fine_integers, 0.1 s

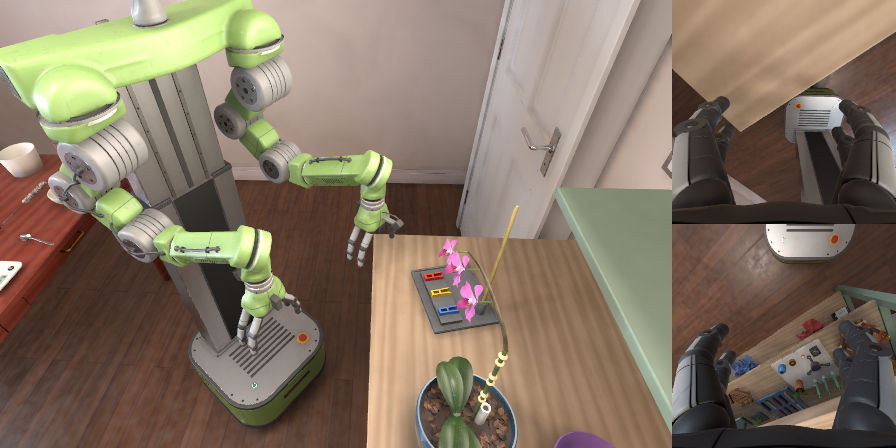R 373 -116 36, 2 -2 -100, -3 100 -2, 123, tips 18 -70 147, 18 69 147, -18 69 147, -18 -69 147. L 399 234 37, 0 0 -100, -1 -100 0, 123, tips 18 70 147, 18 -69 147, -18 -69 147, -18 69 147. Base. Camera 851 -373 826, -51 53 -68, 75 66 -5
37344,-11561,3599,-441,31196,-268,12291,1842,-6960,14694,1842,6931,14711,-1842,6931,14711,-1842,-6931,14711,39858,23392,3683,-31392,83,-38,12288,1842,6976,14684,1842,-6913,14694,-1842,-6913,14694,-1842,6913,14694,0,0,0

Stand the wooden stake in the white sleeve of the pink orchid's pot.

38125,-11132,3759,-1755,30300,-1270,10322,1842,-5960,14694,1842,5831,14711,-1842,5831,14711,-1842,-5831,14711,41235,23364,4724,-31421,494,-325,10325,1842,5976,14684,1842,-5813,14694,-1842,-5813,14694,-1842,5813,14694,5,2,0
